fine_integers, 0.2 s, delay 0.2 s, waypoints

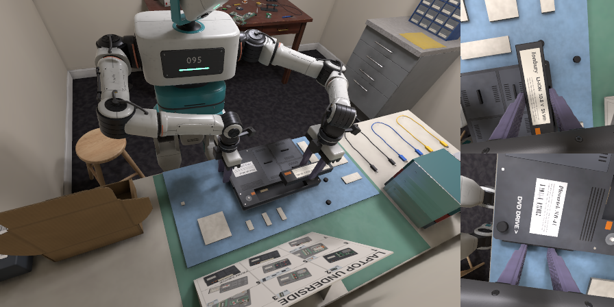R 388 57 896, 0 -1 -100, 100 9 0, 40. L 477 348 962, 0 -1 -100, 100 9 0, 49. Base. Camera 850 -126 1631, -58 25 -77, 28 95 9
38796,5725,89583,21114,23193,-111,3976,47726,34809,96166,21193,23153,-79,4851,0,0,0

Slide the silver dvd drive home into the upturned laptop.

38847,5631,90383,21050,23273,61,3975,47721,34833,96260,21190,23150,-80,3766,-1,6,4
